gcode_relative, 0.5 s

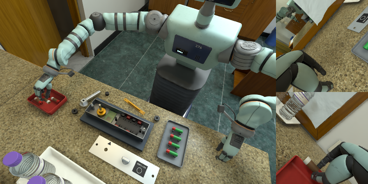R 723 -464 67, 39 1 -92, 92 7 39, 4, tips 14 27 104, 13 48 105, 5 38 53. L 546 281 111, 1 0 -100, -99 -11 -1, 9, tips 13 -24 105, 13 -55 105, 5 -37 63. Base. Camera 852 72 646, -56 -27 -79, -52 85 8

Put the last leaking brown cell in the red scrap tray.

T1 G91 G1 X0.9 Y1.6 Z-8.9 A-2.2 B-0.4 C0.0 S0.0
T2 G91 G1 X0.0 Y0.0 Z0.0 A0.0 B0.0 C0.0 S9.5
